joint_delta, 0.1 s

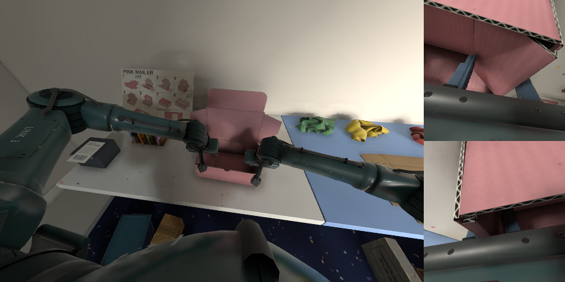R joints 71 29 -90 102 44 -77 77, 514 -74 27, 48 2 -88, -3 100 0, 24. L joints 91 38 -109 111 52 -65 88, 507 129 58, 51 -4 -86, -3 100 -6, 62. Torso joints 357. Base. Head 13 42. Camera 109 19 492, 72 17 -67, 23 -97 0

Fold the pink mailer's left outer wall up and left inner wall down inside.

R488498493491478512505500 L496479494488490475500499 T501 B500500500
